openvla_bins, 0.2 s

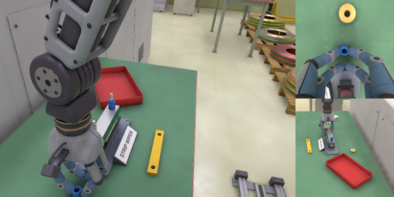R -137 172 478, -7 84 54, -98 -17 13, 13, tips 19 -15 146, 18 14 147, -18 7 144, -18 -8 144. Base. Camera 433, 6 -84 -54

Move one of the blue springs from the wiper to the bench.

128 128 128 128 128 128 0 128 126 129 128 131 129 128 128 128 128 128 128 128 128 128
